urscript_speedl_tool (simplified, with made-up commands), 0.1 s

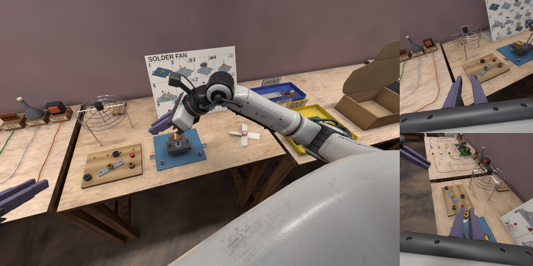R -145 380 364, -74 66 14, 18 0 98, 13. L -439 420 190, 4 57 82, 100 0 -4, 24. Base. Head -30 48. Camera 566, 0 74 67, 100 0 0

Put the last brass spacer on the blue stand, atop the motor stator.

right: speedl(in_tool([-0.160, 0.110, -0.099, -0.19, 0.00, 0.21]), a=5)
right: rq_move(238)
left: speedl(in_tool([0.000, 0.000, 0.000, 0.00, 0.00, 0.00]), a=5)
left: rq_move(207)
set_base([0.000, 0.000, 0.00])
set_head([0.00, 0.00])
